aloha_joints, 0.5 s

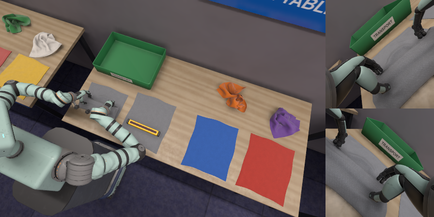R joints 35 37 -50 126 51 -109 107, 406 -84 36, -3 14 -99, 100 0 -3, 36, tips 13 15 104, 18 64 105, 3 64 105. L joints 51 45 -66 126 54 -102 121, 406 77 37, -4 -14 -99, -100 0 4, 37, tips 13 -15 104, 18 -64 105, 3 -65 105. Torso joints 244. Base. Camera 170 -551 1122, 32 13 -94, 38 -93 0
[0.882, 0.779, -1.157, 2.207, 0.934, -1.774, 2.107, 0.45, 0.013, -0.015, 0.104, 0.018, -0.064, 0.105, 0.003, -0.065, 0.105, 0.618, 0.647, -0.877, 2.207, 0.882, -1.895, 1.869, 0.45, 0.013, 0.015, 0.104, 0.018, 0.064, 0.105, 0.003, 0.064, 0.105, 0.244, 0.000, 0.000, 0.000]

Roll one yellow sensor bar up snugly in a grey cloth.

[0.864, 0.767, -1.173, 2.175, 0.890, -1.742, 2.091, 0.48, 0.013, -0.013, 0.104, 0.018, -0.065, 0.105, 0.003, -0.065, 0.105, 0.605, 0.647, -0.895, 2.177, 0.833, -1.838, 1.844, 0.47, 0.013, 0.014, 0.104, 0.018, 0.065, 0.105, 0.003, 0.065, 0.105, 0.244, 0.000, 0.000, 0.000]
